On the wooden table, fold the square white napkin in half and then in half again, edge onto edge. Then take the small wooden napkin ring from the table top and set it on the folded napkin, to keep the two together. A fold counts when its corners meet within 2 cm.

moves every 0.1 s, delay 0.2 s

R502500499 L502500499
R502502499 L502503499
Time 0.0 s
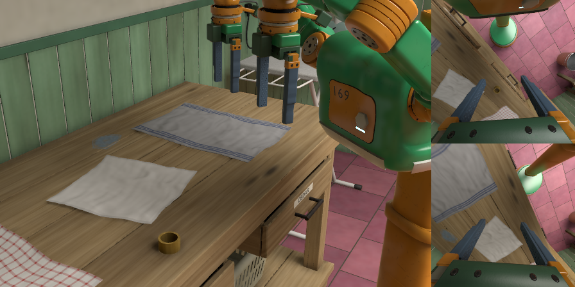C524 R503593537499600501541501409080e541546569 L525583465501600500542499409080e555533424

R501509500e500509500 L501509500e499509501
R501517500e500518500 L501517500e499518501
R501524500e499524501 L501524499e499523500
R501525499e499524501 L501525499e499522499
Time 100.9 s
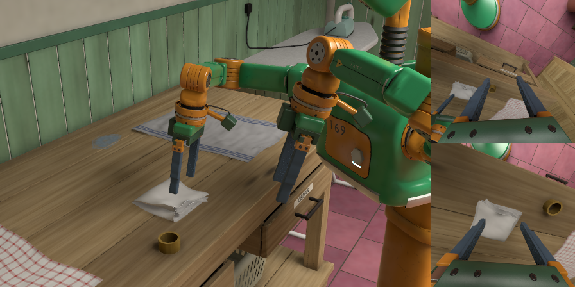C524 R480635495485599499468494406080e506587543 L526606439474597500499500400059e571557397

R501500499
R500500492501499500500
R498500484501499500496
R497501471501498500500
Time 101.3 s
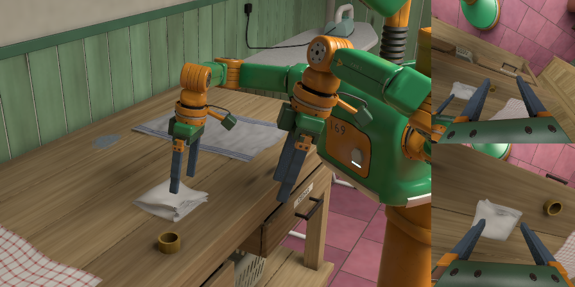C524 R480635495485599499468494406080e505587541 L526606439474597500499500400059e571557397

R496501460501497500495
R495501453502496500500
R494501451502496500497
R495501452501497500500
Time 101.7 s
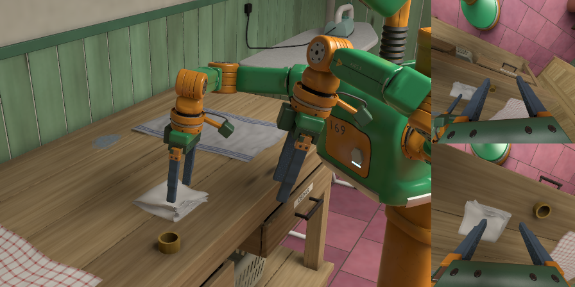C524 R478635482486599501471497404074e502586526 L526606439474597500499500400059e571557397

R495501455500497500500
R496500466500497500500
R498500478
R499500490
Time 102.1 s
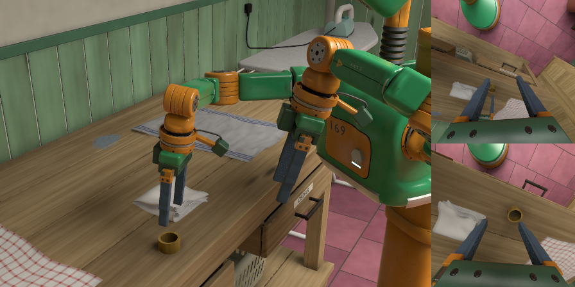C524 R475636463487599504475501403071e504585505 L526606439474597500499500400059e571557397

hold
R500500500
hold
hold
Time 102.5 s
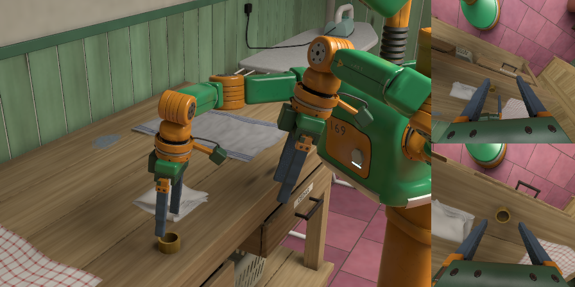C524 R475636459487599504476501403071e505584502 L526606439474597500499500400059e571557397

R501504501
R502509501500500501497
R502515501
R502519501
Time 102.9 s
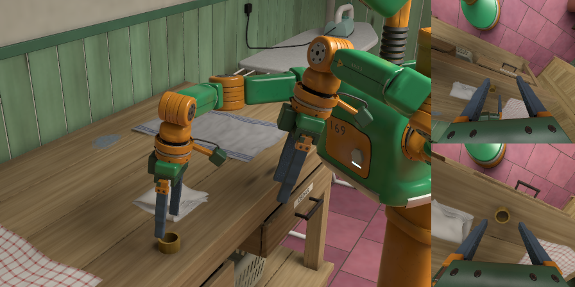C524 R475638458486599504476500403068e505585502 L526606439474597500499500400059e571557397

R502520501
R502518501
R501513501
R501508501499500500460
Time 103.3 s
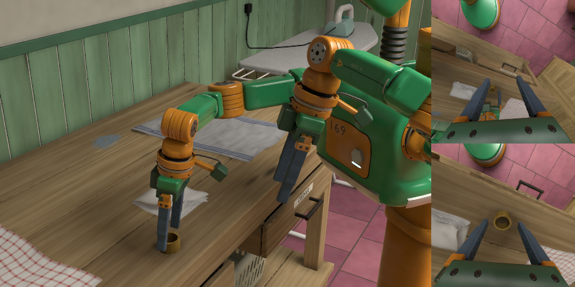C524 R475646458486599504476500403068e505590503 L526606439474597500499500400059e571557397

R501503501499500500460
R501500501500500500460
R501499501500500500460
R501500501500500500490
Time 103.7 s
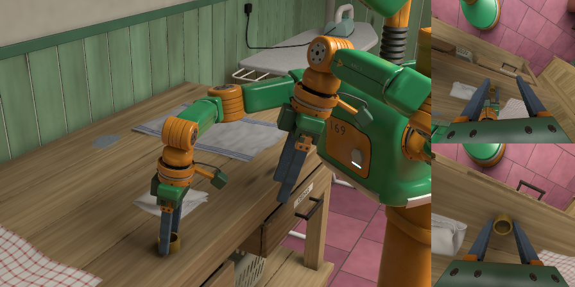C524 R475648458486599503476500403042e505591504 L526606439474597500499500400059e571557397

R502500501500500500490
R502500501500500500490e500497499
hold
hold
hold
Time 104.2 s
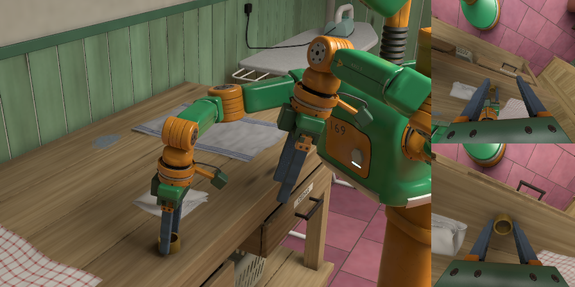C524 R475648458486599503476500403041e504590503 L526606439474597500499500400059e571557397

hold
hold
hold
R501499502
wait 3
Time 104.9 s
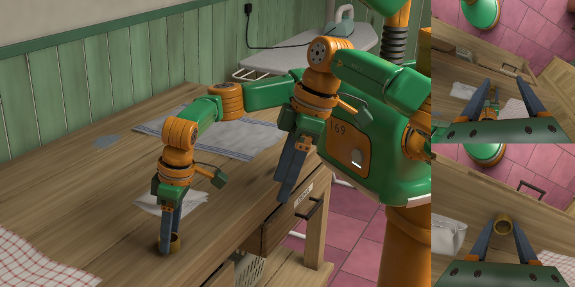C524 R475648459486599503476500403041e504590504 L526606439474597500499500400059e571557397

R501492501
R501483501
R502473505
R502468512
R503474525
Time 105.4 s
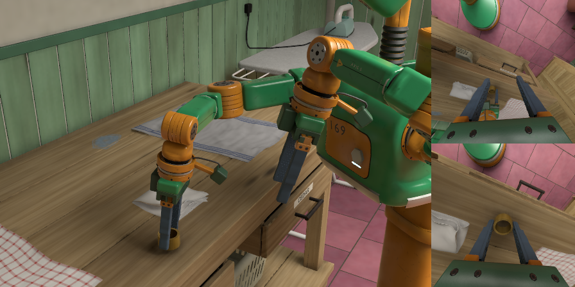C524 R475643459486599503476500403041e504587505 L526606439474597500499500400059e571557397

R504485538
R505493547
R506496551e500499548
R506497552
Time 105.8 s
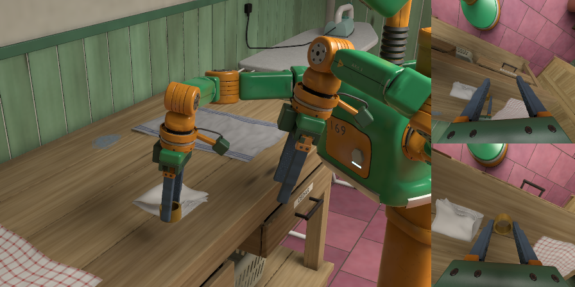C524 R476634470486599502476499403041e502585519 L526606439474597501499500400059e571557397

R506498552
R506499550
R505501547
R504507536
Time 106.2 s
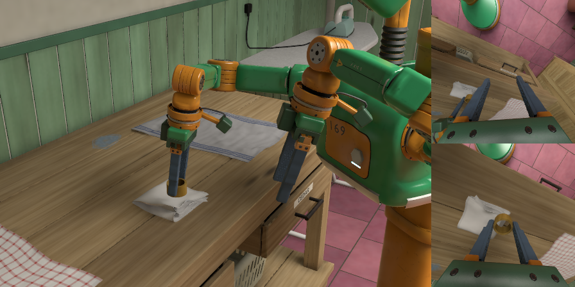C524 R477633489486599502476498403041e503585534 L526606439474597501499500400059e571557397

R503512523
R503514511
R502511503
hold
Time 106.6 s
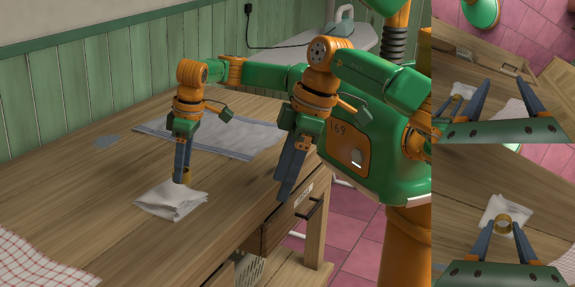C524 R479636505487599503476499403041e509587548 L526606439474597500499500400059e571557397

R501501500
hold
hold
hold
R501500499
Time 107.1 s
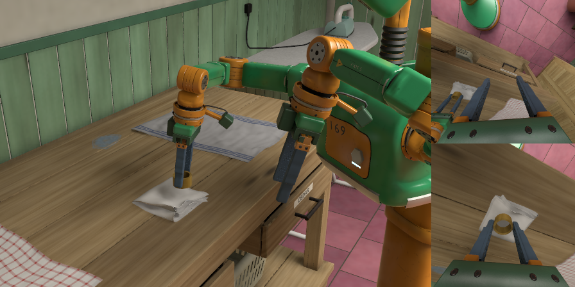C524 R479638505487599503476500403041e509588548 L526606439474597500499500400059e571557397

R501500498
hold
hold
hold
R501502500
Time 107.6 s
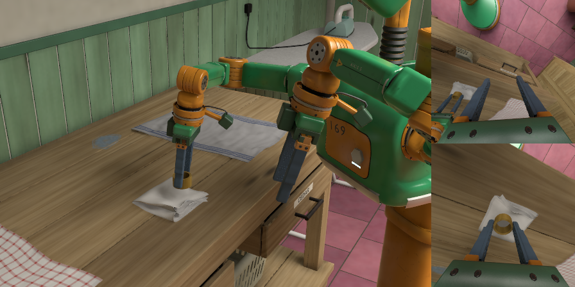C524 R479638505487599503476500403041e509588548 L526606439474597500499500400059e571557397

R501505501
R501510501500499501500
R501513501
R501513500
R502510499
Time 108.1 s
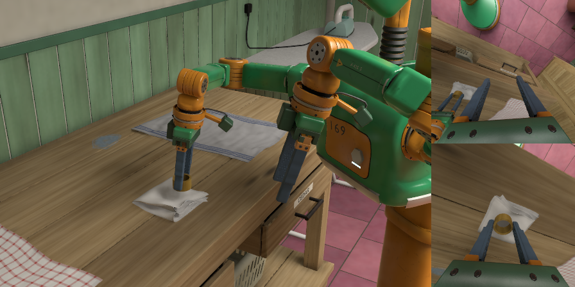C524 R479641505486599503477500403041e509589549 L526606439474597500499500400059e571557397

R502508498
R502506497501500500500
R502504497
R502503498
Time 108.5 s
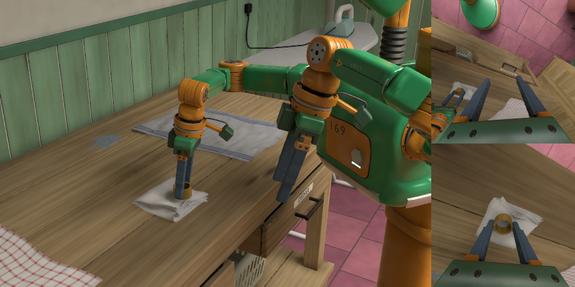C524 R479646505486599503477500403041e509591548 L526606439474597500499500400059e571557397

hold
hold
hold
R501500500
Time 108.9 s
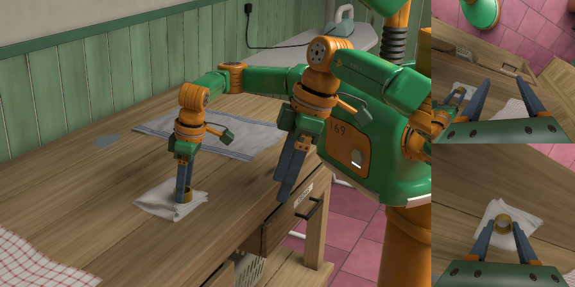C524 R479647504486599504477500403041e509591548 L526606439474597500499500400059e571557397

R501501500500500500510
R501501500500500500508
R501500500500500500505
hold
hold
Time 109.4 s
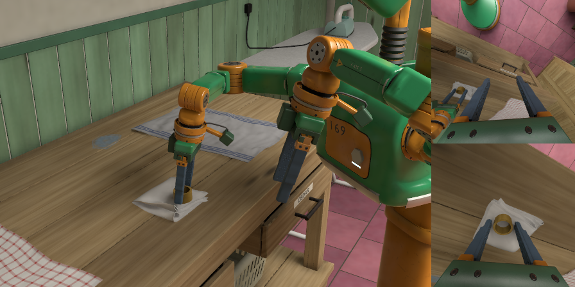C524 R479647504486599504477500403050e509591548 L526606439474597500499500400059e571557397

hold
R501499500
R501494500
R502487500500500500503
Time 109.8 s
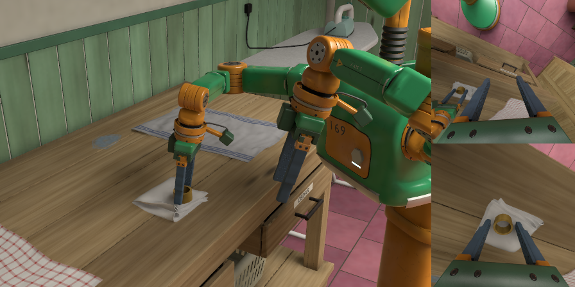C524 R479647504486599504477500403056e509591548 L526606439474597500499500400059e571557397

R502476500
R502467502
R505459506
R507456509e502480502
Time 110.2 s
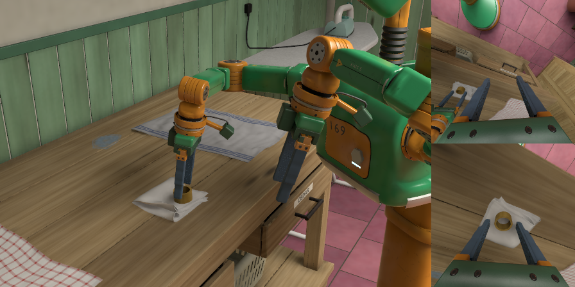C524 R479640504486599503477500403059e509588548 L526606439474597500499500400059e571557397

R506463508e502481502
R505474506e502484501
R503487503e501491500
R502496501e500499500
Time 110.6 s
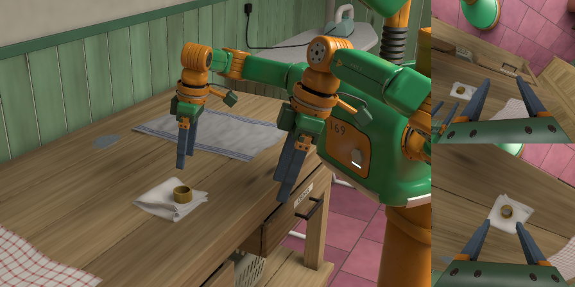C524 R481625507486599503477500403059e509582549 L526606439474597500499500400059e571557397

hold
hold
R502501499500497500500
R503503499500494500493
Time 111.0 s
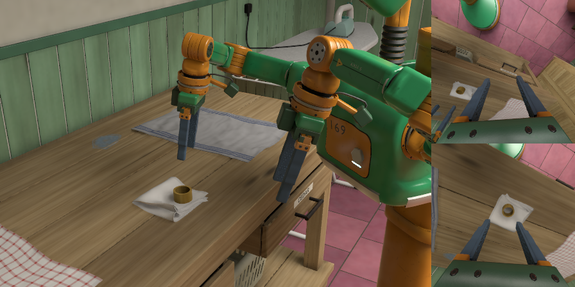C524 R481622508487599503477500403059e510580549 L526606439474597500499500400059e571557397

R505506498501489499500
R506508497501486498494
R507509497501484498500
R507509498501483498494
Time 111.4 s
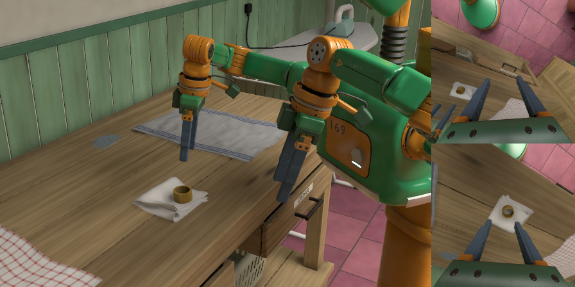C524 R482624507487599503488501401047e510581550 L526606439474597500499500400059e571557397

R507510498502482498500
R507510497502483498494
R507510497501483498500
R507510497501483498494
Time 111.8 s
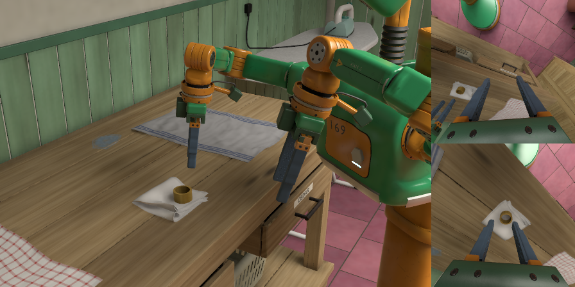C524 R485628506490599502514504401035e510583550 L526606439474597500499500400059e571557397

R507510498501483498500
R507510498501484497497
R506512498501487498500
R505514498501490499500
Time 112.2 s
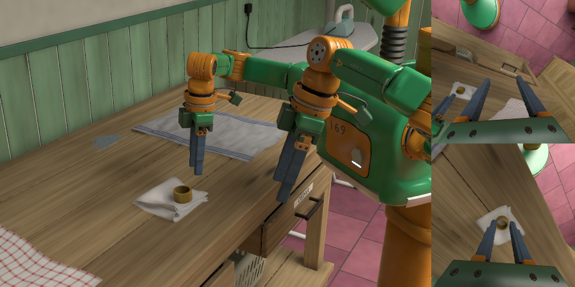C524 R487633505492600502538505407026e510585550 L526606439474597500499500400059e571557397

R503516499500494499500
R502517499
R501514500500500500500
R501509500
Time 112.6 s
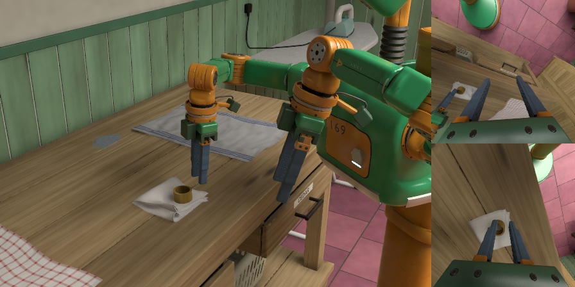C524 R488639505495600502549505413026e510587551 L526606439474597500499500400059e571557397

R501504500
hold
hold
hold
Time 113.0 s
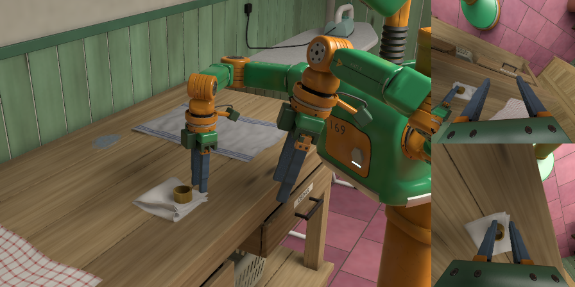C524 R488643505495600502549505413026e510588551 L526606439474597500499500400059e571557397

R501502500
R502505500
R502508500
R502510500
R502509501
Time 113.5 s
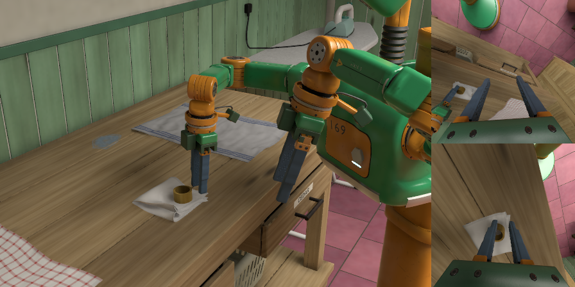C524 R488644505494600502549505413026e510589551 L526606439474597500499500400059e571557397

R501506501
R501503500
hold
hold
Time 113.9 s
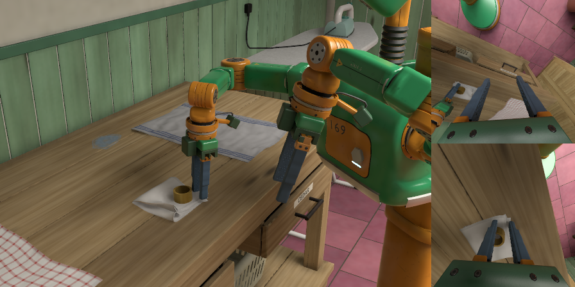C524 R488647505495600502549505413026e511590551 L526606439474597500499500400059e571557397

hold
R501501500
R501503500
R501505500
R501505500
R501504500
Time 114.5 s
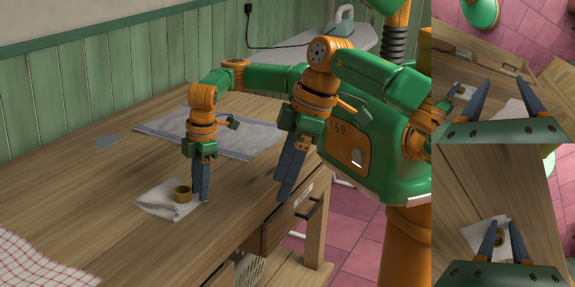C524 R488648505494600502549505413026e511590551 L526606439474597500499500400059e571557397

R502504499
R501500500
hold
hold
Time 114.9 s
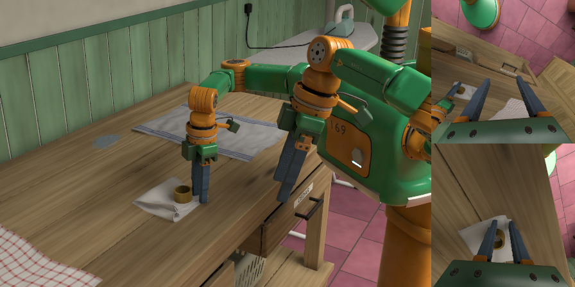C524 R489650505494600502549505413026e511591551 L526606439474597500499500400059e571557397

hold
hold
hold
hold
hold
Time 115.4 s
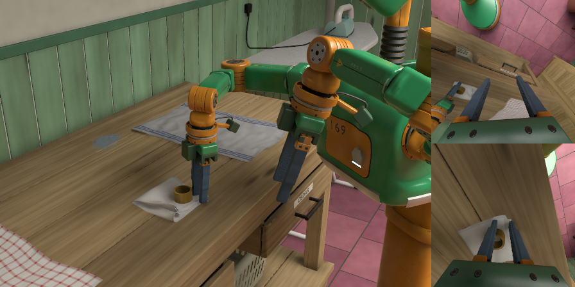C524 R488649505494600502549505413026e511591551 L526606439474597500499500400059e571557397

R502500499500501500494
R502501499
R502501498500500500497
R502501498
R502501498
hold
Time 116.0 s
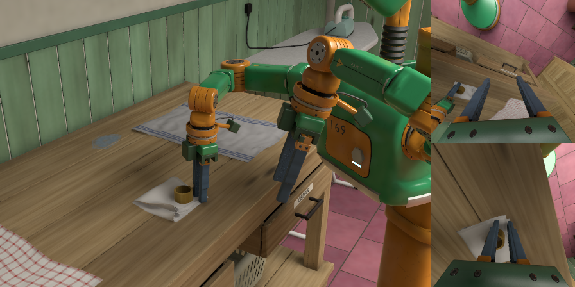C524 R489649505494600502549505413017e511591551 L526606439474597500499500400059e571557397

hold
R501499500
R501497500
R502495500
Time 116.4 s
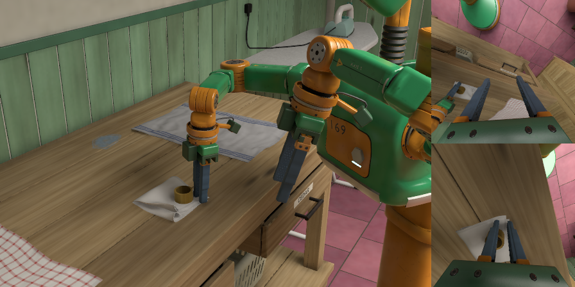C524 R489649505494600502549505413017e511591551 L526606439474597500499500400059e571557397

R502490500500500500503
R502485500500500500506
R502481500
R501478501499501501515
